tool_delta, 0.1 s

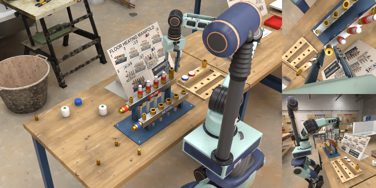R 158 1057 1547, -1 100 -1, -94 -1 -33, 38. Base. Camera 1253, 0 62 78, 100 0 0

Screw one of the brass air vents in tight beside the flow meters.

R501500501501500442500
